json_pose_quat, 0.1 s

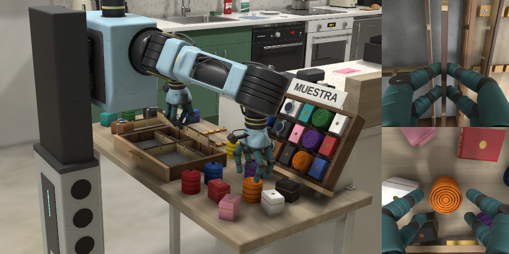R 331 -274 87, 0 0 -100, 0 100 0, 55, tips 19 -36 131, 19 35 131, -19 35 131, -19 -35 131. L 362 152 104, 9 2 -100, 100 0 9, 0, tips 19 6 130, 19 -9 130, -19 -10 130, -19 6 130. Base. Camera -554 -1282 662, 53 79 -32, 83 -55 1
{"right": {"position": [0.331, -0.274, 0.087], "rotation": [0.001, 0.000, -1.000, -0.001], "gripper": 0.055, "thumb": [0.019, -0.036, 0.131], "index": [0.019, 0.035, 0.131], "middle": [-0.019, 0.035, 0.131], "ring": [-0.019, -0.035, 0.131]}, "left": {"position": [0.362, 0.152, 0.104], "rotation": [0.024, 0.705, 0.707, 0.038], "gripper": 0.000, "thumb": [0.019, 0.006, 0.130], "index": [0.019, -0.009, 0.130], "middle": [-0.019, -0.010, 0.130], "ring": [-0.019, 0.006, 0.130]}, "base": [0.000, 0.000, 0.000]}

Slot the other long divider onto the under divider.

{"right": {"rotation": [0.001, 0.000, -1.000, 0.000], "index": [0.019, 0.036, 0.131], "middle": [-0.019, 0.036, 0.131], "ring": [-0.019, -0.036, 0.131]}, "left": {"position": [0.296, 0.140, 0.099], "rotation": [0.008, 0.707, 0.707, 0.027], "thumb": [0.019, -0.018, 0.114], "index": [0.019, 0.029, 0.102], "middle": [-0.019, 0.028, 0.101], "ring": [-0.019, -0.030, 0.101]}}
